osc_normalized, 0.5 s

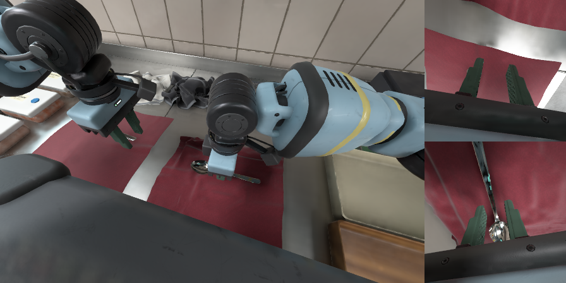R 365 48 32, 0 1 -100, -100 -7 0, 28. L 348 267 104, 0 0 -100, -100 0 0, 35. Base. Head 17 54. Camera 194 22 392, 56 17 -81, 30 -95 0

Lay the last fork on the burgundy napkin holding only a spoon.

[0.003, -0.003, 0.166, 0.008, 0.001, -0.067, 0.49, 0.000, 0.000, 0.000, 0.000, 0.000, 0.000, 0.36, 0.000, 0.000, 0.000, 0.000, 0.000]
